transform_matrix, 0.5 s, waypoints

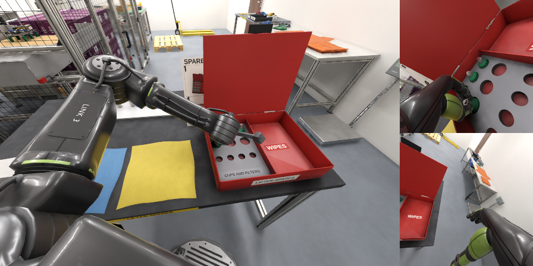R 454 -366 433, 0 0 -100, 100 0 0, 96, tips 15 -12 123, 21 106 124, 4 106 125, -13 107 122, -28 104 102. L 480 89 51, 9 15 -98, -98 -17 -11, 7, tips 15 -35 124, 24 -55 125, 6 -61 125, -10 -43 56, -22 -42 51. Base. Head 20 46. Camera 98 26 484, 65 24 -72, 34 -94 0
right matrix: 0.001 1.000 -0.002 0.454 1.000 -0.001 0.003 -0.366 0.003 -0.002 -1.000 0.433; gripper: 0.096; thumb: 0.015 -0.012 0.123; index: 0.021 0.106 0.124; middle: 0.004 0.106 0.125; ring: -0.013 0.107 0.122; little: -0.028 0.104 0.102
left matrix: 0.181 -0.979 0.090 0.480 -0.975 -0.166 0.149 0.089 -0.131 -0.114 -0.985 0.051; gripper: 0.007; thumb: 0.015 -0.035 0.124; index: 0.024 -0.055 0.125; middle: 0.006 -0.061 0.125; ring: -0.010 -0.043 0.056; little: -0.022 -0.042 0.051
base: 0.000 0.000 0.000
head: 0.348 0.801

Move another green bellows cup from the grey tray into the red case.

right matrix: 0.001 1.000 -0.001 0.454 1.000 -0.001 0.002 -0.366 0.002 -0.001 -1.000 0.433
left matrix: 0.180 -0.980 0.088 0.480 -0.975 -0.165 0.148 0.089 -0.131 -0.112 -0.985 0.050; gripper: 0.035; thumb: 0.015 -0.023 0.124; index: 0.024 -0.071 0.125; middle: 0.006 -0.073 0.125; ring: -0.010 -0.041 0.062; little: -0.021 -0.040 0.056
head: 0.346 0.801
